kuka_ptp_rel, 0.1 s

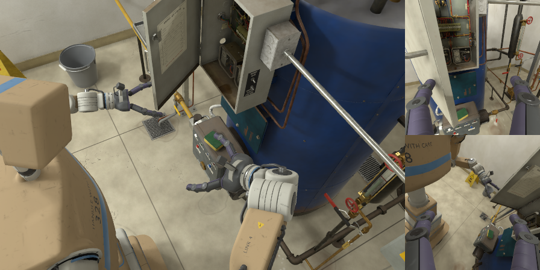R joints 115 36 -94 81 -56 65 125, 386 -99 754, -29 79 -54, 79 52 33, 126, tips 0 -74 146, 0 74 147. L joints -22 16 26 134 -37 -18 127, 414 315 546, 95 -27 -14, -27 -96 0, 126, tips 0 74 146, 0 -74 147. Torso joints 737. Camera 155 -467 1512, 29 48 -83, 88 -47 3

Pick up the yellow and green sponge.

L: PTP_REL {A1 1.52, A2 -2.89, A3 -2.58, A4 0.18, A5 1.39, A6 -3.21, A7 -3.28}
